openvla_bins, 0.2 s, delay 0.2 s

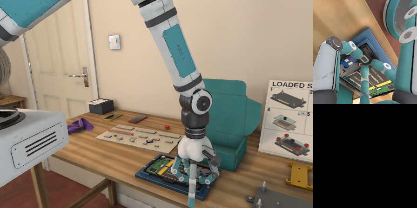R 116 232 675, 4 96 27, -85 -11 52, 26, tips 0 -21 132, 106 -34 136, 12 17 132, -13 17 132, -106 -35 134. Base. Camera 442, -4 -96 -27

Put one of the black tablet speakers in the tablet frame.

128 130 128 128 128 128 40 128 128 128 128 128 128 128 128 128 128 128 128 128 128 128 128 128 128
